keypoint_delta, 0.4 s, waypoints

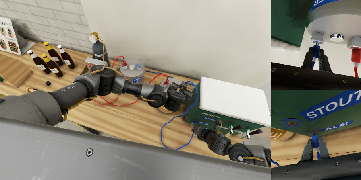R 364 759 205, -3 79 61, 93 25 -28, 15. L 270 586 373, 51 53 67, -80 0 60, 15. Base. Camera 1601, 0 86 51, 100 0 0

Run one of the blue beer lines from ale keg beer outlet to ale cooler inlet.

R506501520514503497486495505 L500523500512502489488502507 B500500500
